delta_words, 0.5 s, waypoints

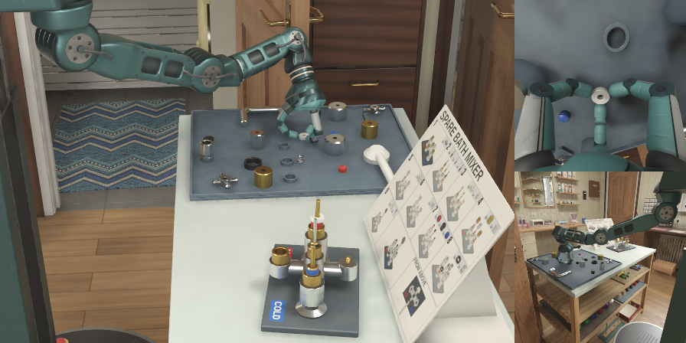R 111 950 1893, 0 100 0, -48 0 88, 29, tips 0 -21 137, 20 12 136, -20 11 137. Base. Camera 956, 0 48 88, 100 1 0

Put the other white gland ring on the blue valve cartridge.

R up 1 tipaway 0 close 21t500503499i493496498m507495497 B500500500
